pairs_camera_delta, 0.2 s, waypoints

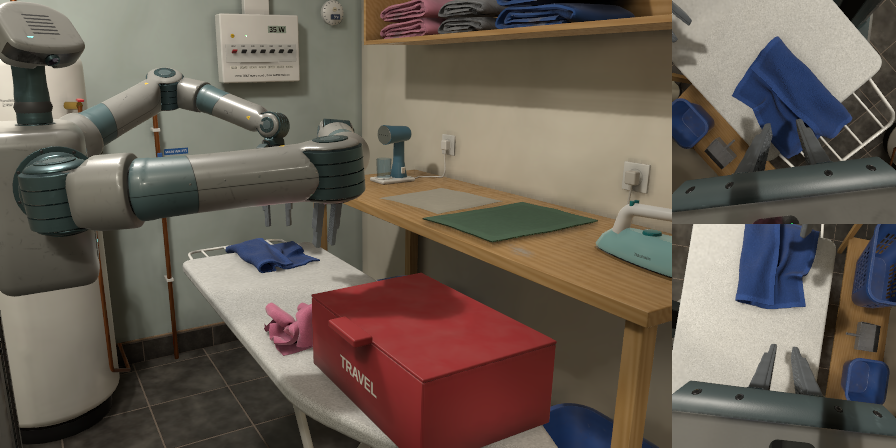R -28 38 1415, -10 88 46, 89 -13 45, 27. L -156 -6 1627, 4 99 10, -99 3 13, 45. Base. Camera 1369, -2 -97 -25

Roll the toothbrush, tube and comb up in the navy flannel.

R: position x=+0 y=+0 z=+0 | L: position x=+0 y=-4 z=+10 rotation rx=-2.2 ry=-10.7 rz=-2.4 grip=-2 | base forward=+0 left=+0 turn_left=+0.0
